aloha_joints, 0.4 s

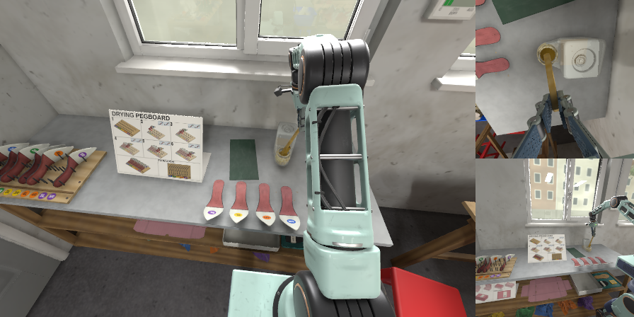R joints -7 49 -10 65 -7 66 87, 665 -59 239, 3 -25 -97, 100 9 0, 13. Torso joints 408. Base. Head 6 49. Camera -2 143 762, 66 7 -75, 10 -99 0
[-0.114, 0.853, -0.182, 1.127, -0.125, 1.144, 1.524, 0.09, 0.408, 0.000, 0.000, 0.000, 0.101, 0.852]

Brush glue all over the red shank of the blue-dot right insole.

[-0.123, 0.846, -0.186, 1.131, -0.130, 1.145, 1.531, 0.07, 0.408, 0.000, 0.000, 0.000, 0.098, 0.850]
